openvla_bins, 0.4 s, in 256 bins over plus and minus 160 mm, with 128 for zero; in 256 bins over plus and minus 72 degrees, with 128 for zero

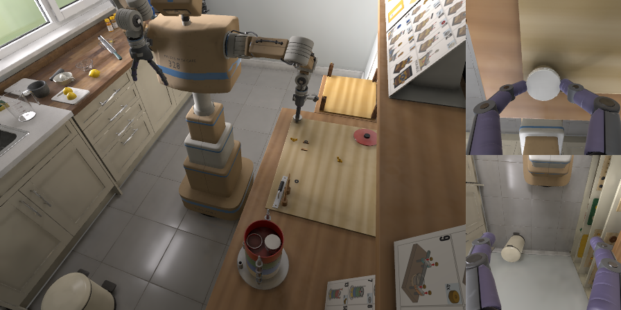R -340 -308 1074, 7 67 74, 94 20 -26, 126, tips 0 -74 146, 0 74 147. L 344 -205 1389, 7 67 74, -26 73 -63, 41, tips 0 29 145, 0 -28 145. Base. Camera 957, -7 -67 -74

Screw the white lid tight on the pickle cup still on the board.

128 128 128 128 128 128 255 128 128 128 128 128 128 128 128 128 131 157 159 53 128 128 128 128 128 128 128 128 128
